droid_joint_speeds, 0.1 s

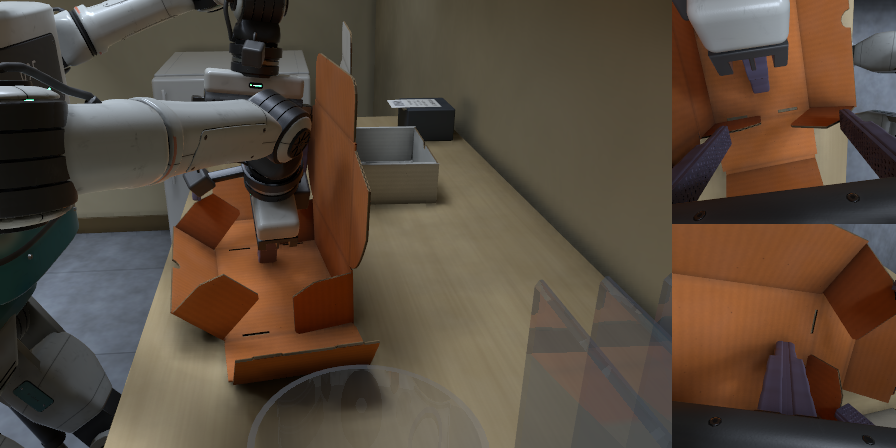R joints 100 36 -105 101 -60 55 -138, 431 -19 16, -11 53 -84, -17 82 54, 0. L joints 111 23 -99 98 -63 82 -7, 402 31 87, -11 -12 -99, -97 -19 13, 128. Torso joints 273. Base. Camera 503 -768 401, 3 91 -41, 100 -3 0

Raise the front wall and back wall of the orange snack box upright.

[0.01, 0.01, 0.00, 0.03, -0.01, -0.01, 0.02, 1.00, 0.02, -0.02, -0.05, -0.03, -0.15, -0.05, 0.01, 0.31, -0.001, 0.000, 0.000, 0.00]
